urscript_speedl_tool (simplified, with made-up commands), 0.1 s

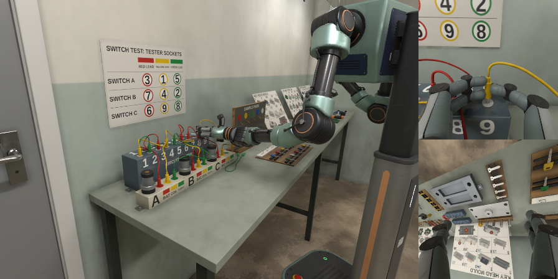R 629 197 1421, -11 89 43, -78 19 -59, 126, tips 0 -75 146, 12 74 147, -12 74 147. L -43 264 1102, -81 1 59, 59 3 81, 4, tips 0 11 129, 12 -10 132, -12 -11 131. Base. Camera 420, 0 28 96, 100 -1 0

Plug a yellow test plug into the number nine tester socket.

right: speedl(in_tool([0.000, 0.000, 0.000, 0.00, 0.00, 0.00]), a=5)
right: rq_move(0)
right: set_thumb([0.000, 0.000, 0.000])
right: set_index([0.000, 0.000, 0.000])
right: set_middle([0.000, 0.000, 0.000])
left: speedl(in_tool([0.000, 0.000, 0.000, 0.00, 0.00, 0.00]), a=5)
left: rq_move(255)
left: set_thumb([0.000, 0.000, 0.000])
left: set_index([0.000, 0.000, 0.000])
left: set_middle([0.000, 0.000, 0.000])
set_base([0.000, 0.000, 0.00])
